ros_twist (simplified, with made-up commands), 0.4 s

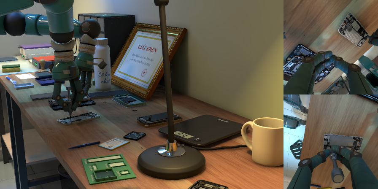R 487 -82 56, 1 0 -100, 93 37 1, 3, tips 0 -9 145, 12 9 146, -12 13 145. L 562 49 56, -29 -12 -95, -70 -65 29, 0, tips 0 6 145, 12 -4 146, -12 -3 146. Base. Camera 172 -1256 391, 43 87 -25, 90 -45 -2

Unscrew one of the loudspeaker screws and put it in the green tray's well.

right_twist: {linear: {x: -0.004, y: -0.004, z: 0.000}, angular: {x: -0.02, y: 0.01, z: 1.36}}
right_gripper: {position: 0.000}
right_thumb: {thumb_x: 0.000, thumb_y: 0.000, thumb_z: 0.000}
right_index: {index_x: 0.000, index_y: 0.000, index_z: 0.000}
right_middle: {middle_x: 0.000, middle_y: 0.000, middle_z: 0.000}
left_twist: {linear: {x: 0.000, y: 0.000, z: 0.000}, angular: {x: 0.00, y: 0.00, z: 0.00}}
left_gripper: {position: 0.000}
left_thumb: {thumb_x: 0.000, thumb_y: 0.000, thumb_z: 0.000}
left_index: {index_x: 0.000, index_y: 0.000, index_z: 0.000}
left_middle: {middle_x: 0.000, middle_y: 0.000, middle_z: 0.000}
cmd_vel: {linear: {x: 0.000, y: 0.000}, angular: {z: 0.000}}
